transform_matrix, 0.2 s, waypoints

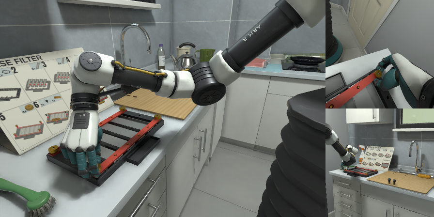R 478 -343 45, 0 -2 -100, 33 94 -2, 28, tips 15 26 124, 24 68 126, 6 68 125, -10 40 66, -22 39 59. Base. Camera 457 43 359, -35 -83 -43, -92 40 -2
matrix: -0.942 0.334 0.005 0.478 0.334 0.942 -0.018 -0.343 -0.010 -0.015 -1.000 0.045; gripper: 0.028; thumb: 0.015 0.026 0.124; index: 0.024 0.068 0.126; middle: 0.006 0.068 0.125; ring: -0.010 0.040 0.066; little: -0.022 0.039 0.059
base: 0.000 0.000 0.000

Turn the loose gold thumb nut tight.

matrix: -1.000 -0.026 0.001 0.479 -0.026 1.000 -0.005 -0.342 -0.001 -0.005 -1.000 0.046; little: -0.021 0.039 0.059
